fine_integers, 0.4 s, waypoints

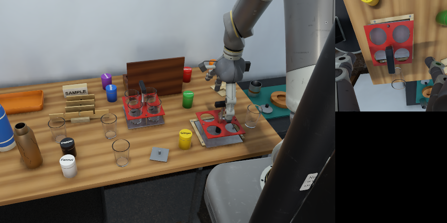R 486 1 158, 0 0 -100, 99 -11 0, 148, tips 0 -87 176, 30 124 157, 0 84 179, -30 125 157. Base. Camera -257 376 761, 75 -18 -64, -20 -98 4
48594,128,15837,23415,20881,30,14833,0,-8733,17646,3034,12403,15733,0,8430,17856,-3034,12514,15662,0,0,0

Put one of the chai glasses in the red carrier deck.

49421,8268,17721,23414,20876,29,11743,0,-7292,17627,3034,12479,15663,0,6616,17851,-3034,12502,15690,-8,0,2
